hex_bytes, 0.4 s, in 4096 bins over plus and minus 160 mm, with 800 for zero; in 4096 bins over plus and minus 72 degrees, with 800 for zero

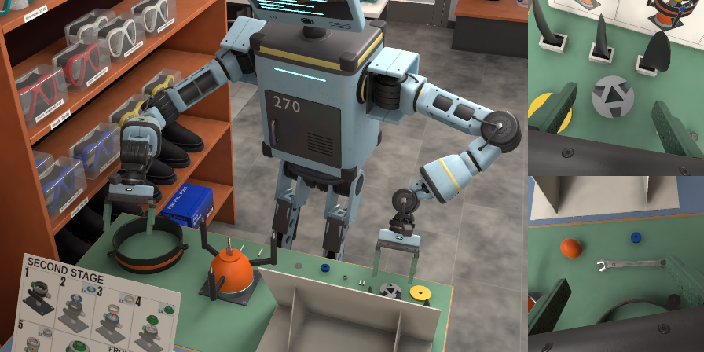R -379 1065 1337, -9 81 -58, -99 0 16, 110. L 344 1190 1281, -19 81 -56, -95 0 31, 86. Base. Camera 1259, 0 56 83, 100 1 0

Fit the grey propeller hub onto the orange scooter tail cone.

8008008008008008000007EC7FA87B800800800381800800800
